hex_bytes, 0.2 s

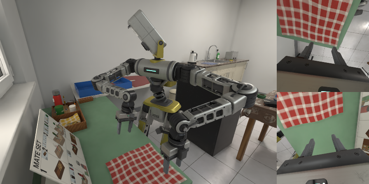R -84 476 640, -17 98 -10, -84 -19 -51, 58. L 139 490 417, -5 100 -3, 85 6 52, 62. Base. Camera 592, 0 35 94, 100 1 0

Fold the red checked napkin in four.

9857CE8F08D880D7EC79C8696E48CC7C780680678B800800800
